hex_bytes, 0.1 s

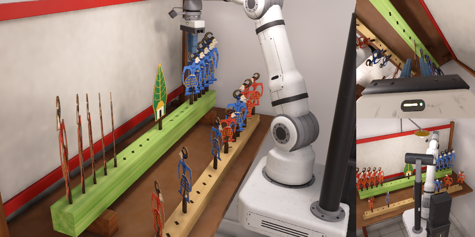R 56 300 1483, 0 100 0, -52 0 86, 22. Base. Camera 1468, 0 38 93, 100 0 0

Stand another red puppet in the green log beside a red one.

7E97D478D80C80182CCD4800800800
